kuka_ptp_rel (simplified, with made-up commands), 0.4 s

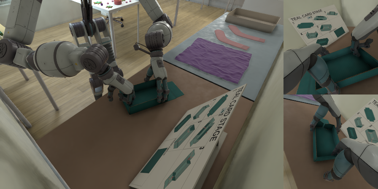R joints 51 38 -39 104 50 -76 -6, 663 -161 37, -11 -13 -98, 69 70 -17, 47, tips 22 10 154, 21 100 154, 9 54 92. L joints 48 28 -45 107 21 -65 49, 692 9 38, 5 -26 -96, -99 12 -8, 119, tips 20 14 150, 31 -135 150, 7 -134 153. Torso joints 496. Base. Camera 1135 -379 596, -57 41 -71, 57 82 2

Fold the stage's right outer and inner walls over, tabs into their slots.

R: PTP_REL {A1 0.33, A2 0.21, A3 0.37, A4 1.41, A5 0.11, A6 -0.56, A7 0.69}
R: GRIP(50.9)
R: SET_index({index_x 1.5, index_y 4.2, index_z 0.1})
R: SET_middle({middle_x -0.6, middle_y 0.6, middle_z 0.9})
L: PTP_REL {A1 -0.12, A2 0.14, A3 0.06, A4 0.19, A5 0.02, A6 0.05, A7 0.04}
L: GRIP(113.6)
